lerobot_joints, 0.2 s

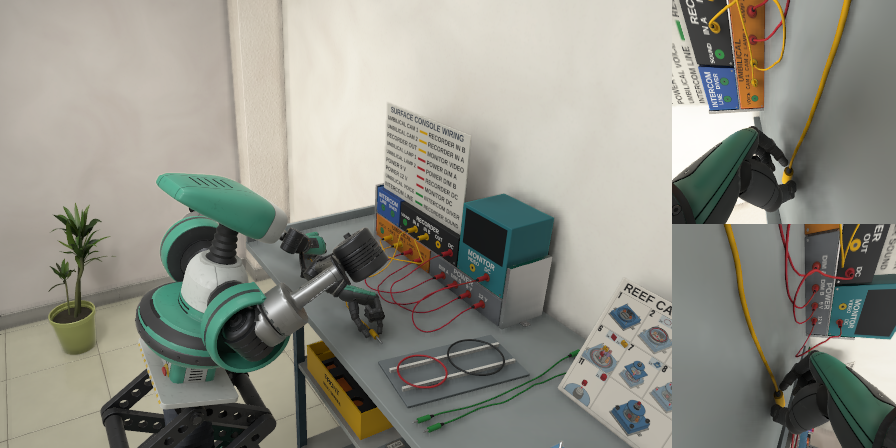R joints 141 13 -124 121 76 -101 86, 461 -131 13, -5 -74 -67, 100 -7 0, 11, tips 15 28 125, 15 65 126, 6 43 74, -10 40 66, -22 39 60. L joints 122 70 -113 137 32 -99 47, 488 328 12, 5 73 -68, -100 5 -1, 11, tips 14 -28 124, 15 -65 125, 6 -44 74, -10 -40 66, -21 -39 60. Torso joints 128. Base. Camera -227 -1228 948, 42 80 -43, 89 -46 0
{"right_j1.pos": 140.9, "right_j2.pos": 12.8, "right_j3.pos": -124.0, "right_j4.pos": 120.6, "right_j5.pos": 76.5, "right_j6.pos": -101.3, "right_j7.pos": 85.8, "right_grip.pos": 12, "right_thumb_x.pos": 14.6, "right_thumb_y.pos": 27.9, "right_thumb_z.pos": 124.8, "right_index_x.pos": 15.0, "right_index_y.pos": 65.4, "right_index_z.pos": 126.1, "right_middle_x.pos": 6.4, "right_middle_y.pos": 43.3, "right_middle_z.pos": 74.1, "right_ring_x.pos": -9.9, "right_ring_y.pos": 40.4, "right_ring_z.pos": 66.1, "right_little_x.pos": -21.6, "right_little_y.pos": 39.1, "right_little_z.pos": 59.8, "left_j1.pos": 121.6, "left_j2.pos": 69.5, "left_j3.pos": -112.9, "left_j4.pos": 136.6, "left_j5.pos": 32.4, "left_j6.pos": -98.8, "left_j7.pos": 47.3, "left_grip.pos": 12, "left_thumb_x.pos": 13.7, "left_thumb_y.pos": -28.3, "left_thumb_z.pos": 123.9, "left_index_x.pos": 15.0, "left_index_y.pos": -65.1, "left_index_z.pos": 124.8, "left_middle_x.pos": 5.8, "left_middle_y.pos": -44.1, "left_middle_z.pos": 74.3, "left_ring_x.pos": -9.7, "left_ring_y.pos": -40.0, "left_ring_z.pos": 65.9, "left_little_x.pos": -21.2, "left_little_y.pos": -39.5, "left_little_z.pos": 60.0, "t1.pos": 127.5, "forward.pos": 0.0, "left.pos": 0.0, "turn_left.pos": 0.0}

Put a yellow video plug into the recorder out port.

{"right_j1.pos": 140.7, "right_j2.pos": 12.7, "right_j3.pos": -124.2, "right_j4.pos": 120.5, "right_j5.pos": 76.3, "right_j6.pos": -101.2, "right_j7.pos": 85.9, "right_grip.pos": 11, "right_thumb_x.pos": 15.4, "right_thumb_y.pos": 28.9, "right_thumb_z.pos": 124.8, "right_index_x.pos": 15.0, "right_index_y.pos": 65.4, "right_index_z.pos": 125.1, "right_middle_x.pos": 6.3, "right_middle_y.pos": 43.4, "right_middle_z.pos": 74.9, "right_ring_x.pos": -9.7, "right_ring_y.pos": 40.4, "right_ring_z.pos": 66.4, "right_little_x.pos": -21.2, "right_little_y.pos": 38.7, "right_little_z.pos": 60.2, "left_j1.pos": 121.5, "left_j2.pos": 69.7, "left_j3.pos": -112.9, "left_j4.pos": 136.5, "left_j5.pos": 32.6, "left_j6.pos": -98.5, "left_j7.pos": 47.3, "left_grip.pos": 3, "left_thumb_x.pos": 15.8, "left_thumb_y.pos": -36.2, "left_thumb_z.pos": 122.9, "left_index_x.pos": 16.0, "left_index_y.pos": -58.1, "left_index_z.pos": 123.8, "left_middle_x.pos": 5.8, "left_middle_y.pos": -43.1, "left_middle_z.pos": 72.3, "left_ring_x.pos": -9.7, "left_ring_y.pos": -40.0, "left_ring_z.pos": 65.6, "left_little_x.pos": -21.2, "left_little_y.pos": -39.5, "left_little_z.pos": 58.0, "t1.pos": 127.3, "forward.pos": 0.0, "left.pos": 0.0, "turn_left.pos": 0.0}
